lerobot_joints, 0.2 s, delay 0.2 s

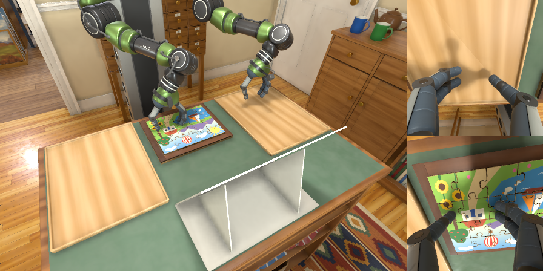R joints -31 6 78 -34 -106 -59, 427 -72 40, 1 1 -100, 4 100 1, 70, tips 0 -44 146, 12 43 147, -12 44 147. L joints 21 5 85 36 -108 66, 444 300 67, 0 0 -100, -15 -99 0, 50, tips 0 34 145, 12 -33 147, -12 -33 147. Torso joints 759. Base. Camera 1061 -284 585, -64 36 -68, 48 88 2
{"right_j1.pos": -31.4, "right_j2.pos": 6.5, "right_j3.pos": 77.9, "right_j4.pos": -33.7, "right_j5.pos": -105.8, "right_j6.pos": -59.5, "right_grip.pos": 56, "right_thumb_x.pos": 0.0, "right_thumb_y.pos": -44.3, "right_thumb_z.pos": 145.7, "right_index_x.pos": 11.5, "right_index_y.pos": 42.9, "right_index_z.pos": 146.6, "right_middle_x.pos": -11.5, "right_middle_y.pos": 43.5, "right_middle_z.pos": 146.9, "left_j1.pos": 21.1, "left_j2.pos": 4.8, "left_j3.pos": 84.5, "left_j4.pos": 35.8, "left_j5.pos": -108.3, "left_j6.pos": 66.4, "left_grip.pos": 39, "left_thumb_x.pos": 0.0, "left_thumb_y.pos": 33.9, "left_thumb_z.pos": 145.5, "left_index_x.pos": 11.5, "left_index_y.pos": -32.7, "left_index_z.pos": 146.6, "left_middle_x.pos": -11.5, "left_middle_y.pos": -32.8, "left_middle_z.pos": 146.6, "t1.pos": 758.5, "forward.pos": 0.0, "left.pos": 0.0, "turn_left.pos": 0.0}

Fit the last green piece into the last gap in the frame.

{"right_j1.pos": -28.0, "right_j2.pos": 5.0, "right_j3.pos": 82.3, "right_j4.pos": -34.5, "right_j5.pos": -108.1, "right_j6.pos": -62.3, "right_grip.pos": 56, "right_thumb_x.pos": 0.0, "right_thumb_y.pos": -44.6, "right_thumb_z.pos": 145.7, "right_index_x.pos": 11.5, "right_index_y.pos": 43.0, "right_index_z.pos": 146.6, "right_middle_x.pos": -11.5, "right_middle_y.pos": 43.8, "right_middle_z.pos": 146.9, "left_j1.pos": 21.1, "left_j2.pos": 4.8, "left_j3.pos": 84.6, "left_j4.pos": 35.8, "left_j5.pos": -108.3, "left_j6.pos": 66.4, "left_grip.pos": 39, "left_thumb_x.pos": 0.0, "left_thumb_y.pos": 33.6, "left_thumb_z.pos": 145.5, "left_index_x.pos": 11.5, "left_index_y.pos": -33.1, "left_index_z.pos": 146.6, "left_middle_x.pos": -11.5, "left_middle_y.pos": -32.3, "left_middle_z.pos": 146.7, "t1.pos": 758.5, "forward.pos": 0.0, "left.pos": 0.0, "turn_left.pos": 0.0}
